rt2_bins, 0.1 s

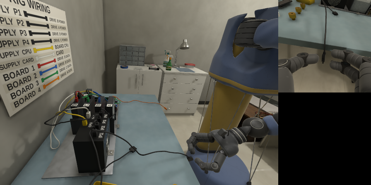R 437 -621 790, 1 -81 -58, -99 -8 10, 26, tips 0 -25 159, 15 24 160, -15 23 160. Base. Camera 787 -901 1231, -91 9 -41, 7 100 7

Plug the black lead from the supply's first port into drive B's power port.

0 127 126 126 128 128 128 212 128 128 128 128 128 128 128 128 128 128 128 128
